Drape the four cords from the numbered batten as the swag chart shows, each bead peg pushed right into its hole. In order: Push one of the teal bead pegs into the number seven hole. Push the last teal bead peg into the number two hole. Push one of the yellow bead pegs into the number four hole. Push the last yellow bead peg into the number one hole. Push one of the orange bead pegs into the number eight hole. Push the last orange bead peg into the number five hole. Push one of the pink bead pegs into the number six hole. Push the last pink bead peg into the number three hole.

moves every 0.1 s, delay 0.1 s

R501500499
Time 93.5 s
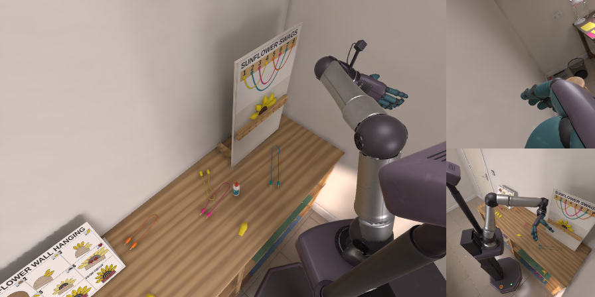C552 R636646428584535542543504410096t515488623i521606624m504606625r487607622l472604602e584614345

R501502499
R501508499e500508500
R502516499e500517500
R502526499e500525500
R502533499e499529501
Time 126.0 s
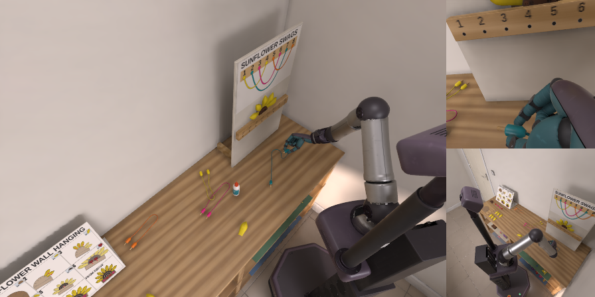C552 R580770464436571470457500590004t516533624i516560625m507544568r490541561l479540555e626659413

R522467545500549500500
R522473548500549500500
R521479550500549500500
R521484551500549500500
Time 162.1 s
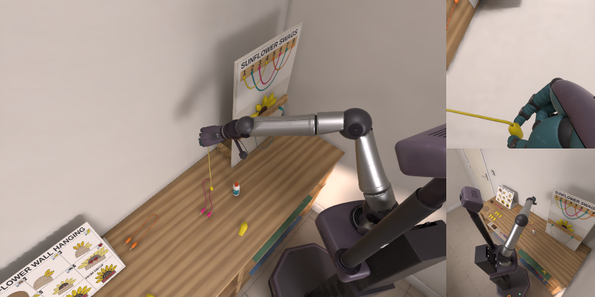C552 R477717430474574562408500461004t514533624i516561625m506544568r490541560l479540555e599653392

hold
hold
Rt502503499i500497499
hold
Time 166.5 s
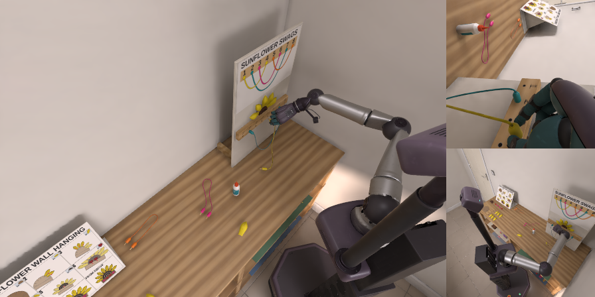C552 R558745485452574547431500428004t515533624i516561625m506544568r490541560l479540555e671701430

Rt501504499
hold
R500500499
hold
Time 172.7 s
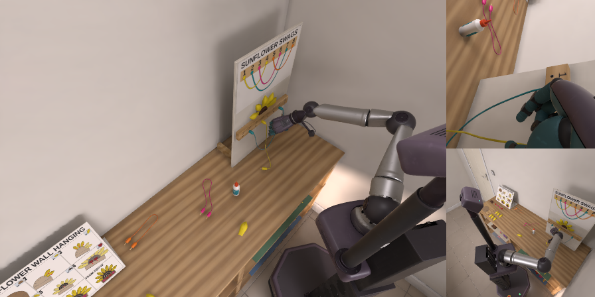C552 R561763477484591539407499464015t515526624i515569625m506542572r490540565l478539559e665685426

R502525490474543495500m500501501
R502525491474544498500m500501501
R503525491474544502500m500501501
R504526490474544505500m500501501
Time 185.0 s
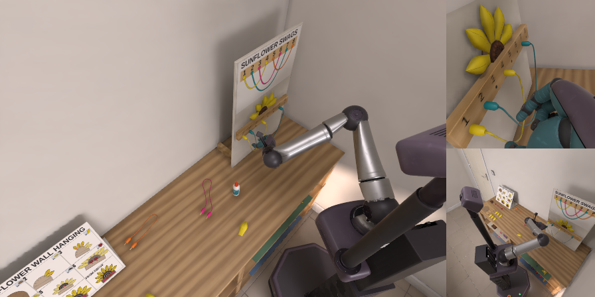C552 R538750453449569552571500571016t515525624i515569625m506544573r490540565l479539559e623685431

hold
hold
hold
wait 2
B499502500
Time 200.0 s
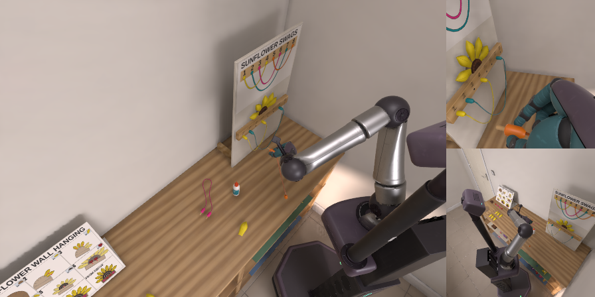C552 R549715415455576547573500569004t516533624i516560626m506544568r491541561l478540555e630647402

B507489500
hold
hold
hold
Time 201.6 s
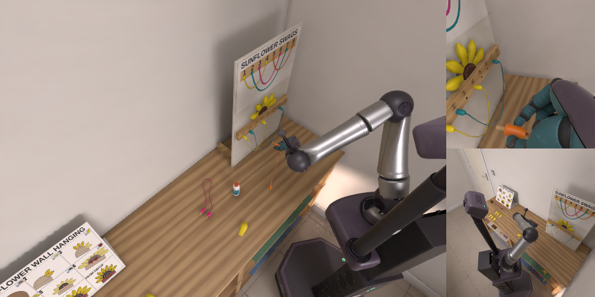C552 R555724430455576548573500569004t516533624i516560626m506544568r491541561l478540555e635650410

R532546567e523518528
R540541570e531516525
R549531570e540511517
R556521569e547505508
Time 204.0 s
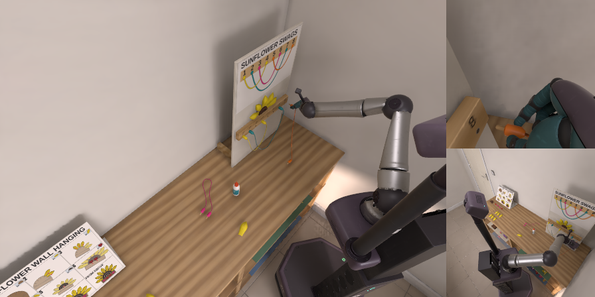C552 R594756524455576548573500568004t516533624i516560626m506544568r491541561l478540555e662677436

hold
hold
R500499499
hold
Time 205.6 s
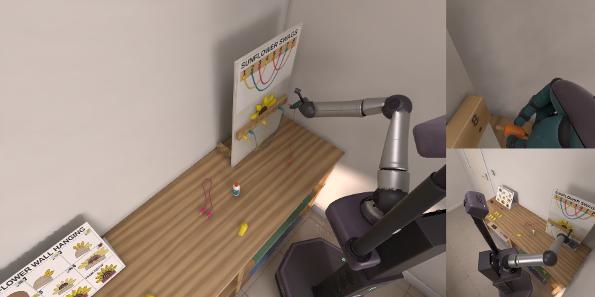C552 R592756525455576547572500569004t516533624i516560626m506544568r491541561l478540555e660677436

R492499504
R493499506
R494499506
R494499506
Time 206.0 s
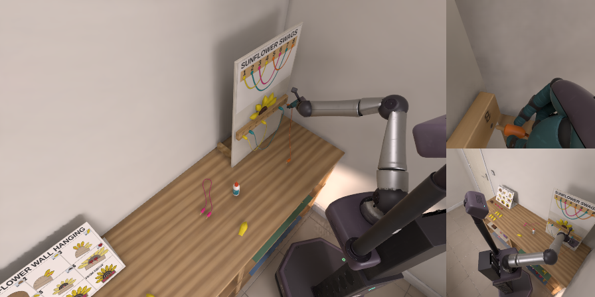C552 R589756526455576546572500569004t516533624i516560626m506544568r491541561l478540555e658679437

hold
hold
hold
hold
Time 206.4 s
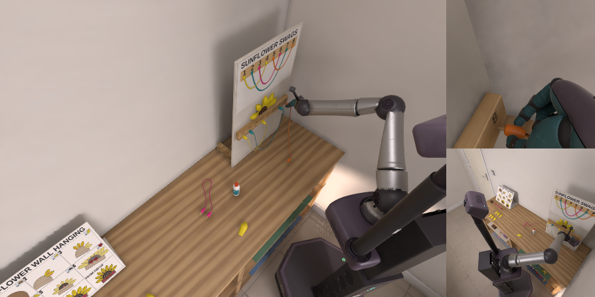C552 R587756527455576547572500569004t516533624i516560626m506544568r491541561l478540555e657679438

hold
hold
hold
hold
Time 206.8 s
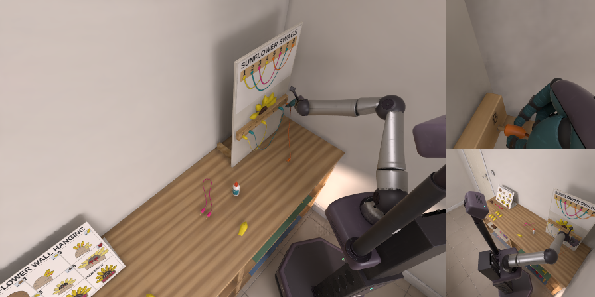C552 R587756527455576547572500569004t516533624i516560626m506544568r491541561l478540555e657679438

hold
hold
hold
hold
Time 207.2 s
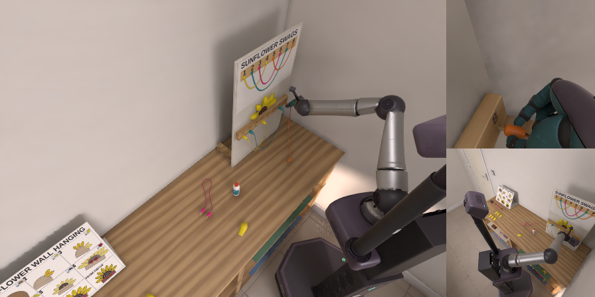C552 R587756527455576547572500569004t516533624i516560626m506544568r491541561l478540555e657679438

hold
R499499500t502506498i501495498
R497500501t503511497i502490497m500500499r499501498l500501499
R494500502t503515495i502486495m500500497l501501498
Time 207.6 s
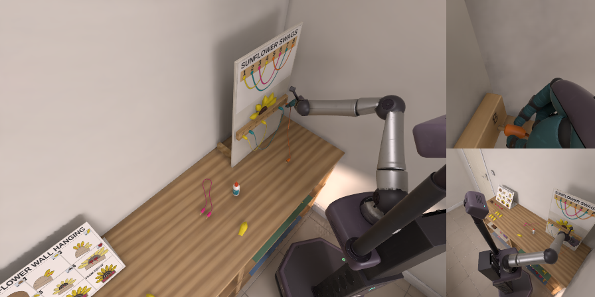C552 R587756527455576547572500569004t516533624i516560625m506544568r491541561l478540555e657680438

R493500502t502516495i502485495r500500497
R492500502t503519493i503482493m500500497r500501497l500501498
R492500502t503521492i504479491m500501497l500500498
R491500502t504524490i505476489r500501498l500501498
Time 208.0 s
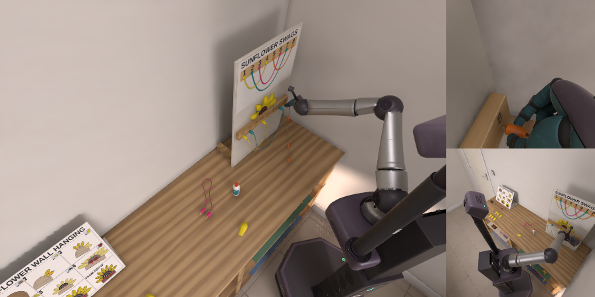C552 R586756528456576547572500569002t516535624i516560625m506544565r490542558l478541553e655680439

R490500503t504526489i505473487
R490500502t505529487i506470485r500501499
Rt505528487
hold
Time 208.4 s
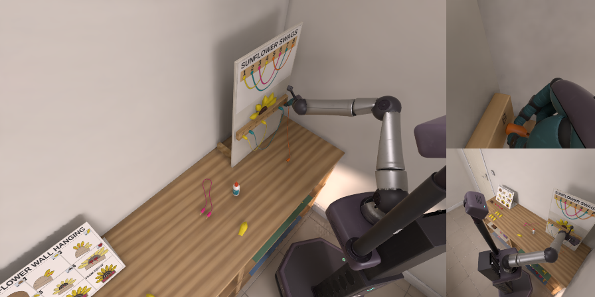C552 R584756529456577547573500569001t516536623i516560625m506545563r490543556l478542551e654681439

hold
hold
hold
hold
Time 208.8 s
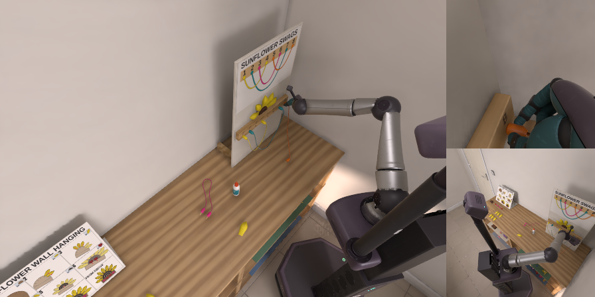C552 R584756529456577547573499569001t516536623i516560625m506545563r490543556l478542551e654681439

hold
hold
hold
hold
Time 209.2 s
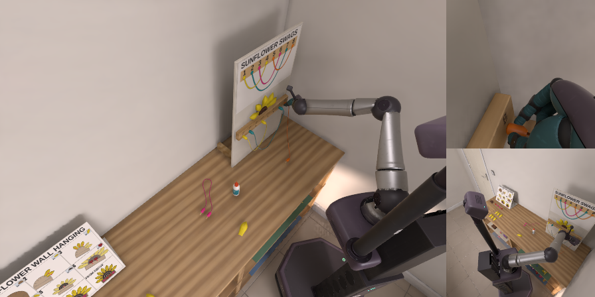C552 R584756529456577547573499569001t516536623i516560625m506545563r490543556l478542551e654681439

hold
hold
hold
hold
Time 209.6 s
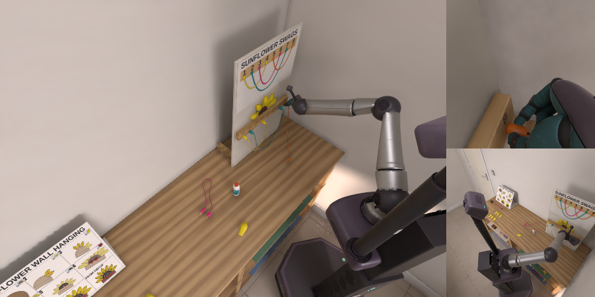C552 R584756529456577547573499569001t516536623i516560625m506545563r490543556l478542551e654681439

hold
hold
hold
hold
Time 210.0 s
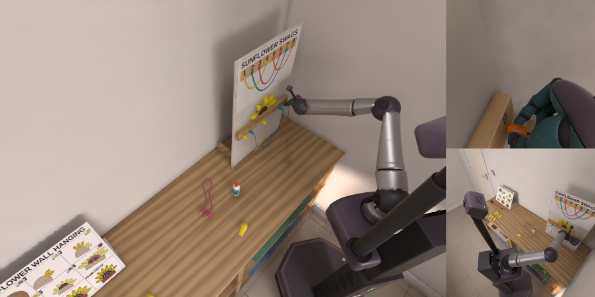C552 R584756529456577547573499569001t516536623i516560625m506545563r490543556l478542551e654681439

hold
hold
hold
hold
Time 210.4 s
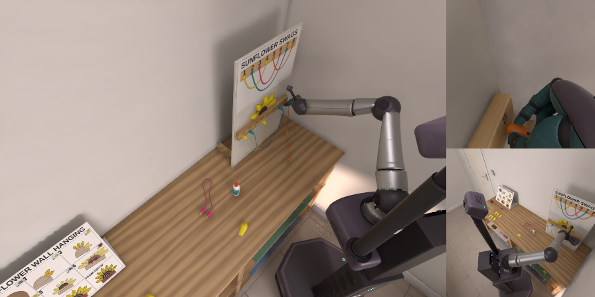C552 R584756529456577547573499569001t516536623i516560625m506545563r490543556l478542551e654681439

hold
hold
hold
hold
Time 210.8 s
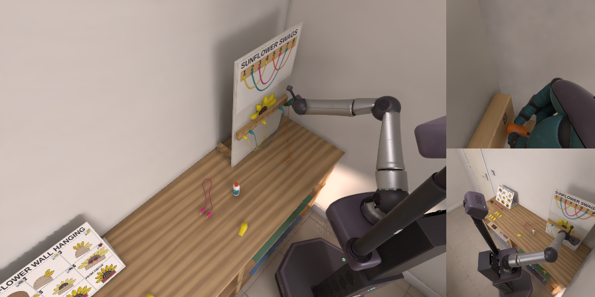C552 R584756529456577547573499569001t515536623i516560625m506545563r490543556l478542551e654681439

Rt506526488
hold
hold
hold
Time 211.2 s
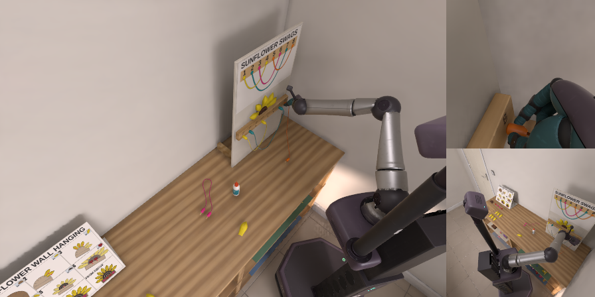C552 R584756529456577547573499569001t516536623i516560625m506545563r490543556l478542551e654681439

hold
hold
hold
hold
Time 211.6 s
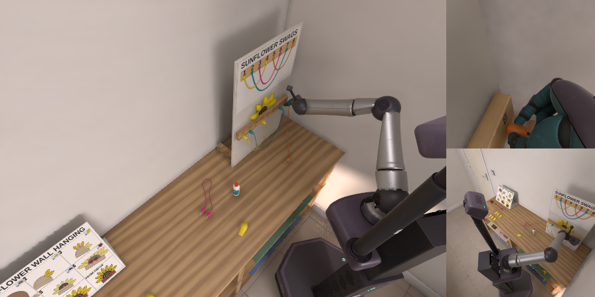C552 R584756529456577547573499569001t516536623i516560625m506545563r490543556l478542551e654681439

hold
hold
hold
hold
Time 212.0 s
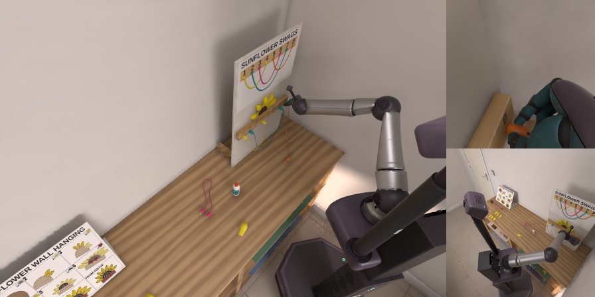C552 R584756529456577547573499569001t516536623i516560625m506545563r490543556l478542551e654681439

hold
hold
hold
hold
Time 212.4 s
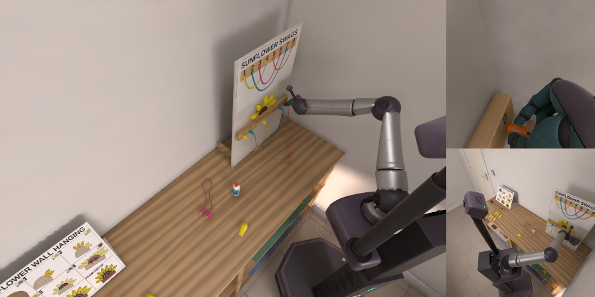C552 R584756529456577547573499569001t516536623i516560625m506545563r490543556l478542551e654681439

hold
hold
hold
hold
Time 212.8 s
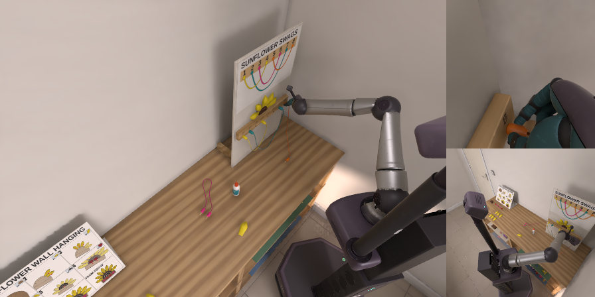C552 R584756529456577547573499569001t516536623i516560625m506545563r490543556l478542551e654681439

hold
hold
hold
R499500499t504514495i503483494
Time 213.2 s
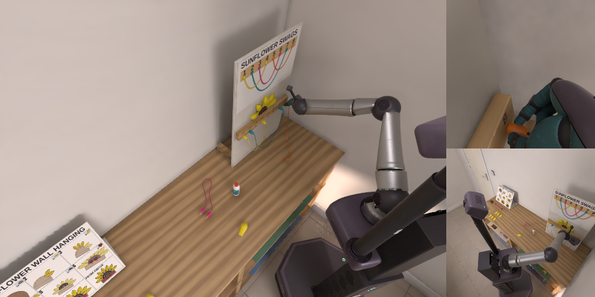C552 R584756529456577547573499569001t516536623i516560625m506545563r490543556l478542551e654681439

R504499499t500499500i500499500
R505498498t500498500i500502500
R507496496t500496500i500504500e509498498
R511491491t500492500i500507499m500500502r500499502l500499501
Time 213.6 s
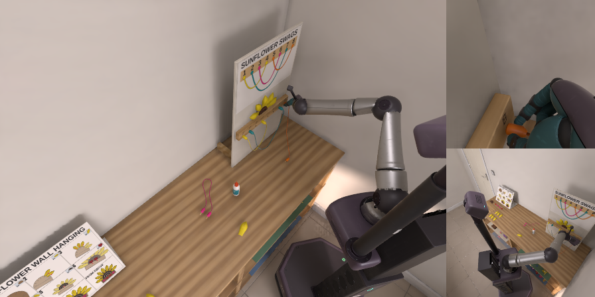C552 R585756529455576547572500570005t516534623i515563626m506545563r490543556l478542551e655681439

R517486484t500491501i500507500m500501504r500500504l501498505
R525487474500499500500t499494501i499504500m500500505r500499504l500499503
R530493466500496500500m500498507l501498503
R529511461500487501500i500499500r500497504l501498503
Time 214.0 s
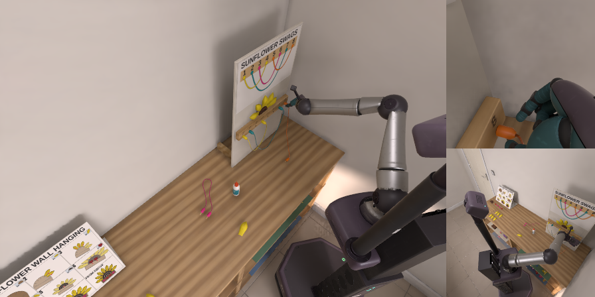C552 R590753524455576546572500570017t515525624i515569625m506545568r490542560l478540555e662675434

R524530459501475501500m500499504r500498504e548498486
R517544461501464502500m500500502r500499505l500500502e557516492
R511549464501457503500m500500502r500500502l500500501e563532495
R507549467500453503500r500500502l500500501e563544497
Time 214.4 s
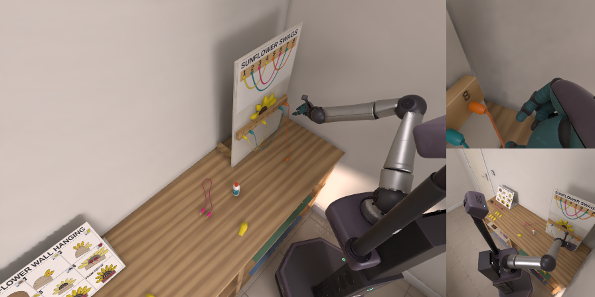C552 R597761512444575534552499586016t515525624i515569625m506543573r490540565l479539558e678677431

R506549469500451503500l500500501
R505549470500451504500
R505550471500450504500l500501501
R505550471500450504500
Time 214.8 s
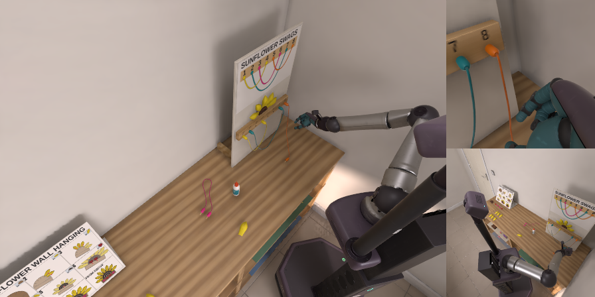C552 R597777502432573502503500600016t515525624i515569625m506543574r490540566l479539559e694692431

R504551472500450504500
R503553473499451504500
R501555473499453503500
R499556475499462502500
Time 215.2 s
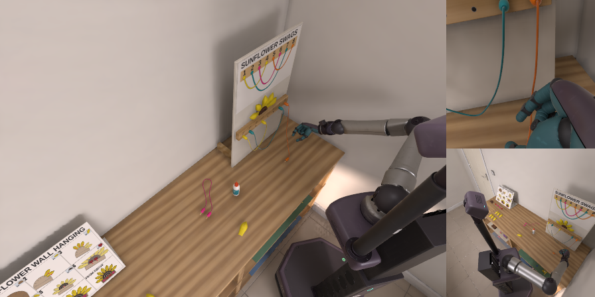C552 R598792492438570466452500588016t515525624i515569625m506543574r490540566l479539560e695709435

R496555477499473501500
R495549482499484501500
R494541487
R496527492
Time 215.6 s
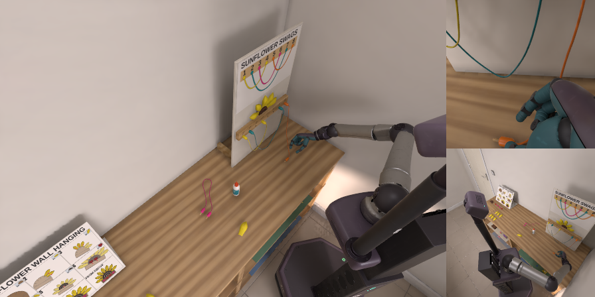C552 R598809485449569448429500570016t515525624i515569625m506543574r490540566l479539560e689723439

hold
R499505498
hold
hold
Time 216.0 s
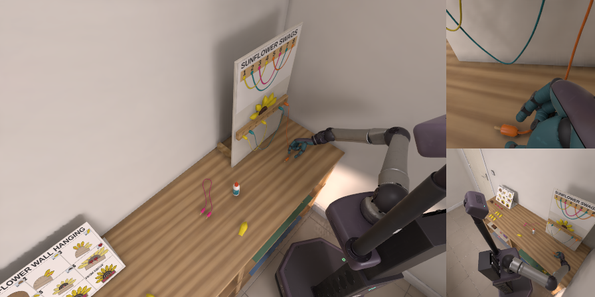C552 R597814484450569447428500569016t515525624i515569625m506543574r490540566l479539560e688726439

hold
hold
hold
hold
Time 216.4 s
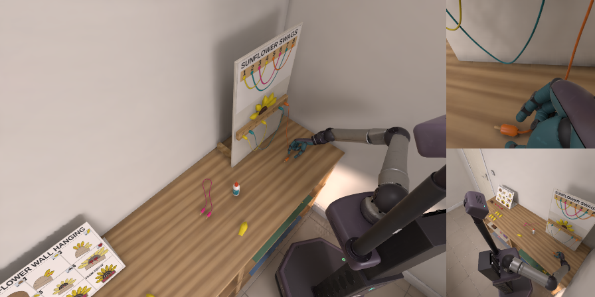C552 R597814484450569448428500569016t515525624i515569625m506543574r490540566l479539560e688726439

R498501499
R489506497500501499500
R479513495500502499500
R479518494
